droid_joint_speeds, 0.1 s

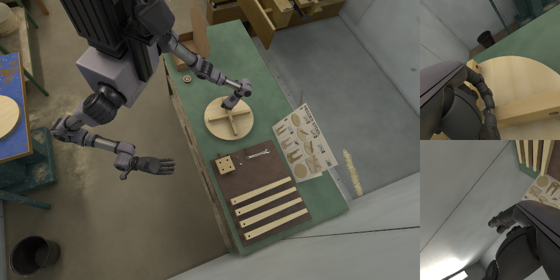R joints -50 15 135 0 25 -172, 309 -284 1374, 54 17 83, 81 18 -56, 96, tips 15 -12 123, 26 105 124, 5 106 125, -16 106 122, -40 102 103. L joints 30 19 35 42 -96 -141, 394 390 927, 0 0 -100, 52 86 0, 1, tips 15 -34 109, 22 -56 109, 5 -45 62, -12 -43 56, -28 -40 51. Torso joints 738. Base. Camera 591 -510 2409, -12 38 -92, 91 42 5

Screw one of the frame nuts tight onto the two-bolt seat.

[0.02, 0.00, -0.01, -0.01, -0.01, 0.01, 0.00, 0.000, 0.000, 0.000, 0.000, 0.000, 0.000, 0.000, 0.000, 0.000, 0.000, 0.000, 0.000, 0.000, 0.000, 0.000, -0.95, 0.41, 1.39, 1.26, 0.80, 2.18, 0.98, 0.000, 0.000, 0.000, 0.000, -0.012, 0.004, 0.000, 0.000, 0.000, 0.000, 0.000, 0.000, 0.000, 0.000, 0.000, 0.000, 0.000, 0.000, 0.00]
